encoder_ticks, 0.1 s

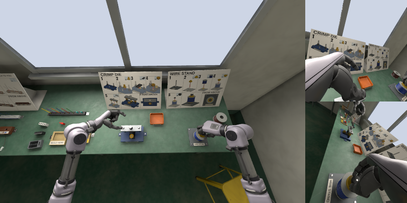R joints -6 31 111 59 -77 -49, 397 -317 116, -1 0 -100, 51 86 -1, 20, tips 15 30 124, 22 64 124, 5 66 125, -12 42 57, -27 39 53. L joints -7 23 121 65 -62 25, 440 172 232, -7 -82 -57, -100 9 0, 37, tips 15 -11 125, 24 -81 126, 5 -44 74, -11 -40 66, -27 -38 59. Torso joints 578. Base. Head 0 62. Camera 224 0 872, 47 0 -88, 0 -100 0
1977,2404,3307,2723,1170,1495,20,15,30,124,22,64,124,5,66,125,-12,42,57,-27,39,53,1972,2308,3420,2787,1339,2328,37,15,-11,125,24,-81,126,5,-44,74,-11,-40,66,-27,-38,59,578,0,0,2048,2049,2754

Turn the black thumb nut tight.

1903,2338,3377,2484,1287,1808,6,15,40,122,22,61,124,5,61,123,-12,42,56,-27,39,52,1974,2308,3419,2786,1339,2328,36,15,-11,125,24,-81,125,5,-44,74,-11,-40,66,-27,-38,60,578,0,0,2048,2048,2754
